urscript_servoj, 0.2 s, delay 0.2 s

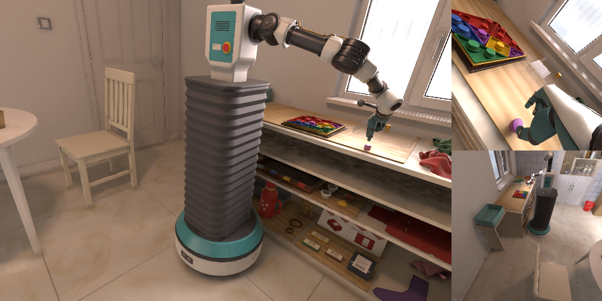R joints -21 77 78 113 -36 -50, 353 -602 873, 3 0 -100, 96 29 3, 25, tips 15 19 125, 15 75 126, 7 44 74, -10 40 66, -22 39 60. Torso joints 409. Base. Camera -940 -750 1215, 72 57 -40, 65 -76 7
servoj([-0.3661, 1.3493, 1.3636, 1.9734, -0.6229, -0.8730])
rq_move(188)
set_thumb([0.015, 0.019, 0.125])
set_index([0.015, 0.075, 0.126])
set_middle([0.007, 0.044, 0.074])
set_ring([-0.010, 0.040, 0.066])
set_little([-0.022, 0.039, 0.060])
set_torso([0.409])
set_base([0.000, 0.000, 0.0000])

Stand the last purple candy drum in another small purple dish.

servoj([-0.3252, 1.2954, 1.3154, 1.9091, -0.6438, -0.8401])
rq_move(187)
set_index([0.015, 0.074, 0.126])
set_middle([0.006, 0.044, 0.074])
set_base([0.000, 0.000, -0.0001])
